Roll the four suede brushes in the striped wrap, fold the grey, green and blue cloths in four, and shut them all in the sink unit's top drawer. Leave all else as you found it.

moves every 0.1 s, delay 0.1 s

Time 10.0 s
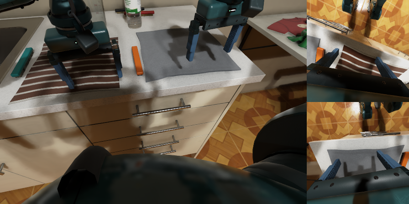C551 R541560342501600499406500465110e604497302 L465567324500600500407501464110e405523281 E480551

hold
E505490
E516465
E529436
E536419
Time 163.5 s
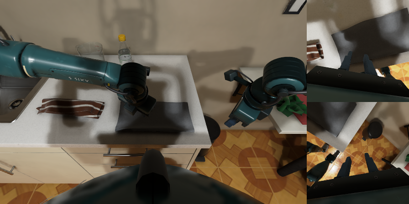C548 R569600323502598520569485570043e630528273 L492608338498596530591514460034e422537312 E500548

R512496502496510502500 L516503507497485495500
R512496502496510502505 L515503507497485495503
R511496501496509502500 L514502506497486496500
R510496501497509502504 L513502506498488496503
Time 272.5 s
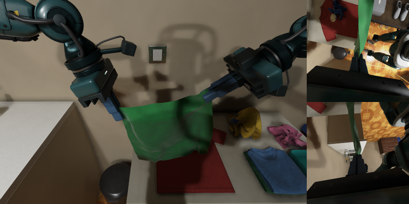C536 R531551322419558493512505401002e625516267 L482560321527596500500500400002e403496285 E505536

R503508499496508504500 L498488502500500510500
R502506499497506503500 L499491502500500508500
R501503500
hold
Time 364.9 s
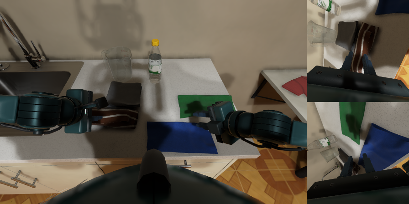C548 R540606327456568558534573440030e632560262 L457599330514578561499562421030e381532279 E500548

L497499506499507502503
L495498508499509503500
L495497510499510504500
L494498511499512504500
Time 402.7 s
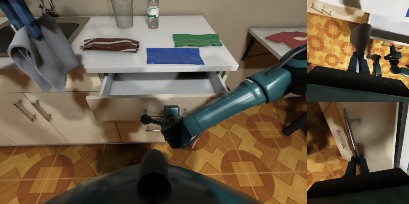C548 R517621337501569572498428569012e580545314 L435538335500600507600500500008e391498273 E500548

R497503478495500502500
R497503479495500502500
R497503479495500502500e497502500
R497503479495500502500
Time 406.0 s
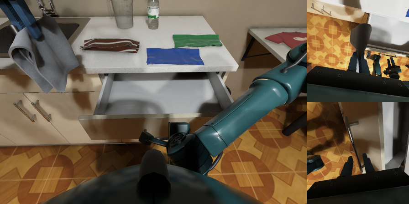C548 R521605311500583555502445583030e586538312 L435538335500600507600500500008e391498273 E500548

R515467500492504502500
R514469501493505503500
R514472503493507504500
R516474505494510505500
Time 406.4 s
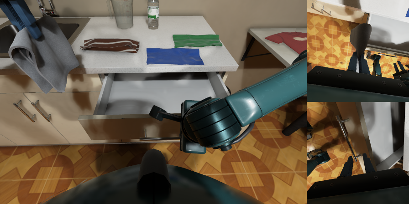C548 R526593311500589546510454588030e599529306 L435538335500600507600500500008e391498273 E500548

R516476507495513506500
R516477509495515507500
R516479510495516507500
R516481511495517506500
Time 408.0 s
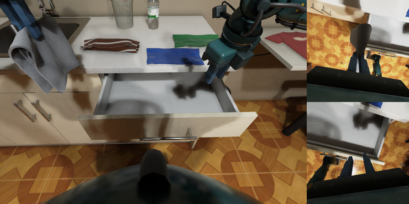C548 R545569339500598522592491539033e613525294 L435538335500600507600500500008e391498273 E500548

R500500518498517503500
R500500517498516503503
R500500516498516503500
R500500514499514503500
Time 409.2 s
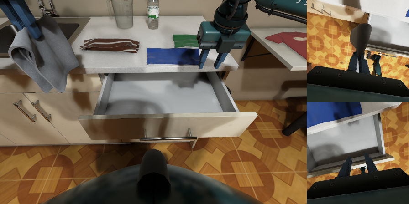C548 R545569350500599517600500501039e607525299 L435538335500600507600500500008e391498273 E500548

R505499503501500500500 L514505506500499500500
R509498505 L519508509
R510498506 L522509511499499500500e516493514
R511498507501500500500 L526510512e520493516
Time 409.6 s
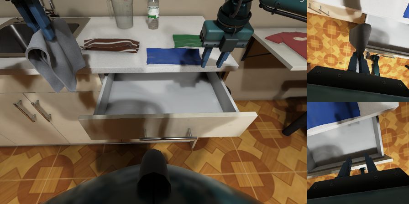C548 R548569352500598518600500501039e609525298 L443541339500600506600500501008e396496278 E500548

R512498507e504497495 L528510513500498500500e521495517
R512498507501500500500 L530511513
R512497507501500500500 L532512513500499499500
R512498507501500500500 L532512513
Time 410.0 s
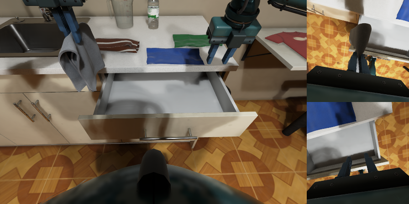C548 R554568356500598519600500501039e610524296 L457546345500600505600500502008e406494287 E500548

R512498507 L531512512500499500500
R510497507501500500500 L531512510
R509497506502500500500 L531512509
R509497505 L532512509
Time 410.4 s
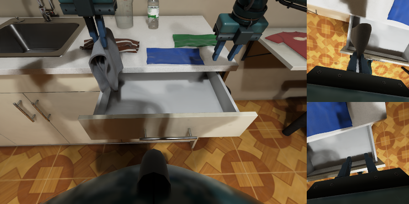C548 R559566359500598521600500501039e612525295 L472552350500600505600500503008e417495295 E500548

R509497505501500500500 L534512509e529502514
R508497505 L535513508e530502513
R508497505501501500500 L535513508
R507497505 L534513507
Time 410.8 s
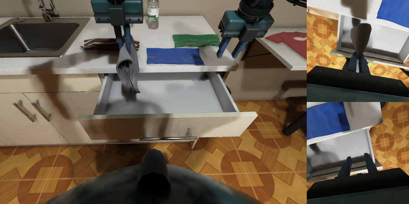C548 R563565361500597522600500500039e613525294 L488558354500600505600500503008e430497301 E500548

R507497505502500500500 L533514507
R506498505 L530515506
R506499504 L527516505
R505499504 L524518504
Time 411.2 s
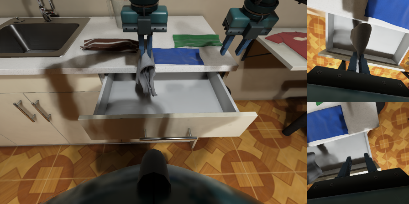C548 R565564363500597524600500500039e613525294 L499564356500600505600500503008e442502306 E500548

R505500504501500500500 L522520502
R505500504 L520523501
R504500504501500499500 L518523501
R503500504 L515520500
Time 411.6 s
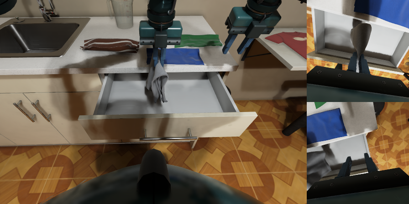C548 R567564365500597525600500500039e614525294 L508574357500600505600500503008e450507309 E500548

R502500503501500500500 L511516500
L506509500
hold
R500500500
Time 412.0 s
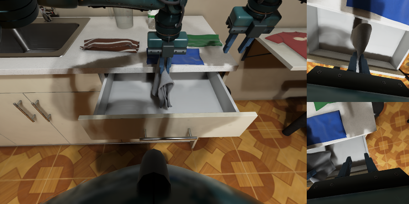C548 R568564366500597526600500500039e614525294 L512578357500600505600500503008e453510310 E500548

hold
hold
hold
hold
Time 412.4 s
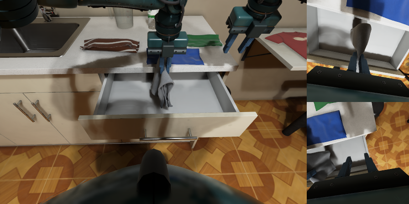C548 R568564366500597526600500500039e614525294 L511578357500600505600500503008e453510310 E500548

hold
hold
hold
hold
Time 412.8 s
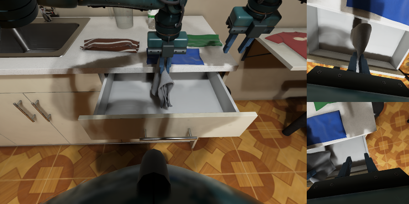C548 R568564366500597526600500500039e614525294 L511578357500600505600500503008e453510310 E500548

hold
hold
hold
hold
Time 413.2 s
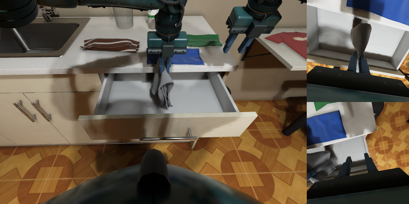C548 R568564366500597526600500500039e614525294 L511578357500600505600500503008e453510310 E500548

hold
L499504500
L498510501
L497514502
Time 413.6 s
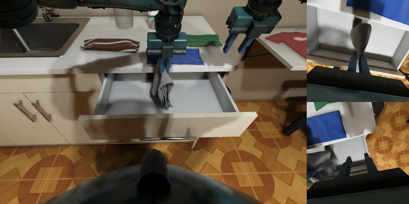C548 R568564366500597526600500500039e614525294 L511580357500600505600500503008e453511310 E500548

L497516502
L497517502
L496516501
L493515501500500499500
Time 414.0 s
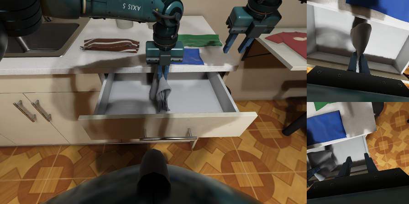C548 R568564366500597526600500500039e614525293 L509588358500600505600500503008e452514311 E500548

L490514501500500498500
L487515501500499497500e487501501
L485515500500499497500e484502501
L483514500500500497500e481503501
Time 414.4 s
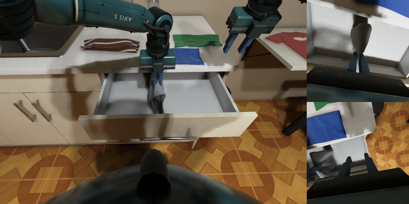C548 R568564366500597526600500500039e614525294 L503595358504600505600496502008e446516312 E500548

L482514500500500496500
L483514500500500496500
L484513500500500496500
L484513500500500496500
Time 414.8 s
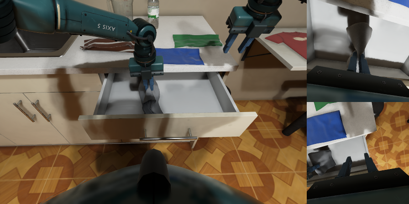C548 R568564366500597526600500500039e614525293 L497600358509599505600491502008e437518312 E500548

L483513500500500496500
L484513500500500497500
L483512500500499497500
L483512499500500496500
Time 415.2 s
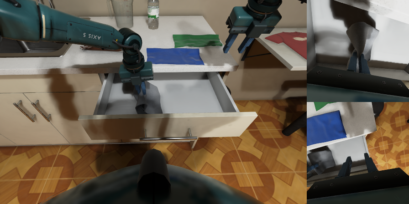C548 R568564366500597526600500500039e614525293 L489606358513599505599487502008e429521312 E500548

L484512500500500496500
L485511500499500496500
L484510500500500496500
L483510500500500497500
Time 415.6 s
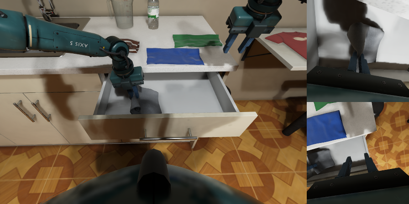C548 R568564366500597526600500500039e614525293 L482611358519598505598481502008e421524310 E500548

L483510499500500497500
L484510500500500497500
L483510500500500497500
L484509500500500497500
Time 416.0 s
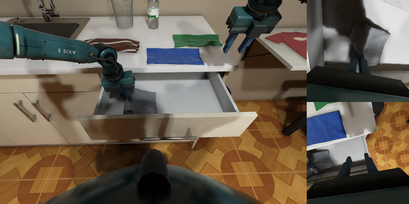C548 R568564366500597526600500500039e614525294 L474616358523597505597477501008e414528308 E500548

L486508499500500497500
L489506500
L491505500500500498500
hold
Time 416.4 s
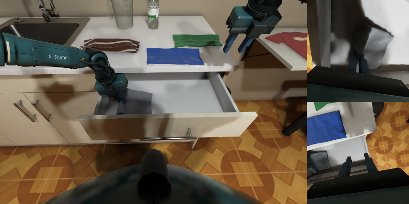C548 R568564366500597526600500500039e614525294 L469619358526596506597474501008e410530306 E500548

hold
hold
L500500500
hold
L500500500500500498500
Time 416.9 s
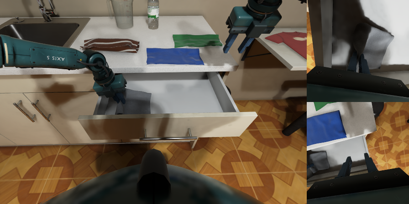C548 R568564366500597526600500500039e614525294 L468619357526596506597474501008e409530306 E500548

L500500500500500495500
L501501500499500494500
L501501500500500493500
L501501500500500493500
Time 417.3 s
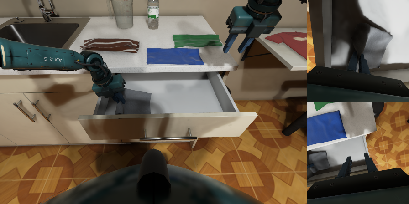C548 R568564366500597526600500500039e614525294 L469619357532595505595468501008e406533305 E500548

L500500500500500495500
L500501500500500497500
hold
hold
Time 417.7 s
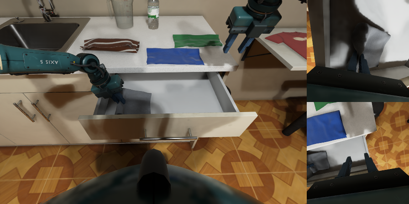C548 R568564366500597526600500500039e614525294 L469620357538593505593462501008e405535304 E500548

hold
L500499500500500500516
hold
hold
hold
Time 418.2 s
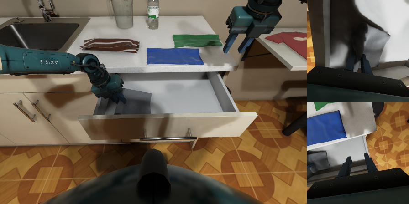C548 R568564366500597526600500500039e614525294 L469619358537593505593463501024e405535304 E500548

hold
hold
L499498500
L498496500
L498494500
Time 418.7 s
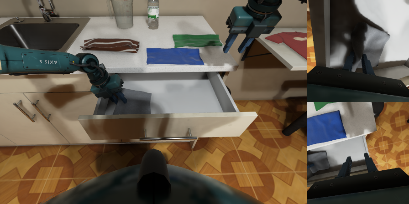C548 R568564366500597526600500500039e614525294 L468618357538593505593462501024e404534304 E500548

L497493499
L496491499
L496490499
L496489500
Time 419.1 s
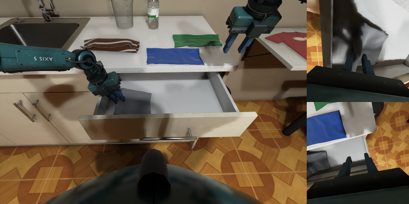C548 R568564366500597526600500500039e614525294 L467615357538592505593462501024e402533302 E500548

L496489500
L495488499
L494486499500501501504
L493483500500501502500
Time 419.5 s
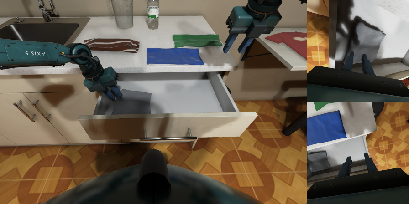C548 R568564366500597526600500500039e614525294 L464608357537593505593463500028e400530300 E500548

L492480501500501503512
L490475502501503506500e502480497
L489471502502505508507
L491471503502507508500
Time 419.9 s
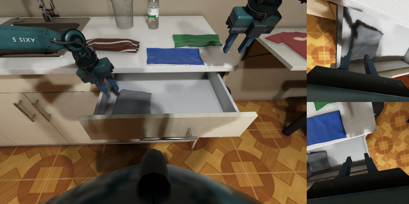C548 R568564366500597526600500500039e614525294 L460598358530595505595470495044e400522299 E500548

L492473504502507508506
L493473505503509507500
L494473505504511506507
L495475505504511506500
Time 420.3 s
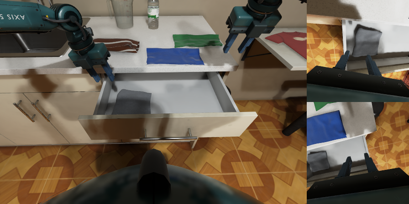C548 R568564366500597526600500500039e614525294 L457584360519598507596483479057e402516298 E500548

L495477504503511506503
L496481504503509505500
L497486503502507503500
L499492502501504501500
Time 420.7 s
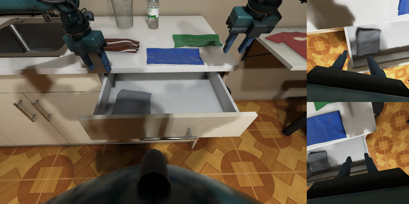C548 R568564366500597526600500500039e614525294 L455577361514599508594489466060e403512297 E500548

hold
hold
hold
B504500500
B515500500
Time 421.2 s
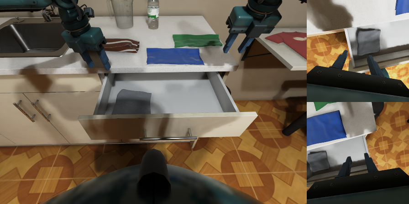C548 R568564366500597526600500500039e614525294 L455577361514599509593490466060e403512298 E500548

B531500501
B544501501
B552501501
B555501501
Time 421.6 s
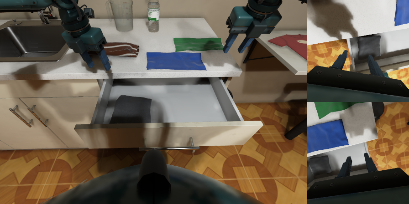C548 R568564366500597526600500500039e614525297 L455577361514599509593490466060e403512300 E500548

B551501501
B543500501
B529500501
B514500500
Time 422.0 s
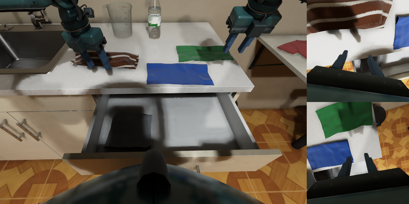C548 R568565365500597525600500500039e614525294 L455577361514599508593489466060e403512298 E500548

hold
hold
hold
hold
